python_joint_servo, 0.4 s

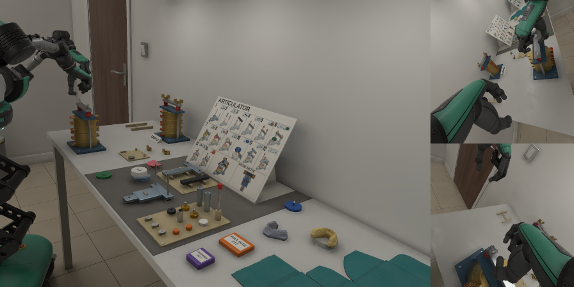R joints 146 22 -101 113 104 -51 40, 402 110 220, 2 -2 -100, 59 81 0, 19, tips 17 23 106, 17 71 107, 6 44 74, -10 40 66, -22 39 60. L joints 147 102 -89 123 111 -92 -1, 369 350 263, 0 -1 -100, -86 51 0, 36, tips 15 -21 124, 24 -72 125, 7 -73 125, -10 -40 66, -21 -39 59. Torso joints 155. Base. Camera 650 -1449 513, 22 93 -31, 98 -21 6
right.servo_j([2.553, 0.379, -1.770, 1.972, 1.814, -0.897, 0.700])
right.gripper.move(0.019)
right.move_thumb(0.017, 0.023, 0.106)
right.move_index(0.017, 0.071, 0.107)
right.move_middle(0.006, 0.044, 0.074)
right.move_ring(-0.010, 0.040, 0.066)
right.move_little(-0.022, 0.039, 0.060)
left.servo_j([2.559, 1.774, -1.562, 2.155, 1.939, -1.608, -0.023])
left.gripper.move(0.036)
left.move_thumb(0.015, -0.021, 0.124)
left.move_index(0.024, -0.072, 0.125)
left.move_middle(0.007, -0.073, 0.125)
left.move_ring(-0.010, -0.040, 0.066)
left.move_little(-0.021, -0.039, 0.059)
torso.move(0.155)
base.move(0.000, 0.000, 0.000)

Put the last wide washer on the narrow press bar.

right.servo_j([2.560, 0.407, -1.755, 1.938, 1.873, -0.921, 0.610])
right.gripper.move(0.020)
right.move_thumb(0.017, 0.022, 0.106)
right.move_index(0.017, 0.072, 0.107)
right.move_middle(0.006, 0.044, 0.073)
right.move_ring(-0.010, 0.040, 0.065)
right.move_little(-0.021, 0.039, 0.060)
left.servo_j([2.561, 1.772, -1.559, 2.155, 1.941, -1.610, -0.020])
left.move_ring(-0.010, -0.040, 0.065)
left.move_little(-0.021, -0.038, 0.059)
torso.move(0.154)
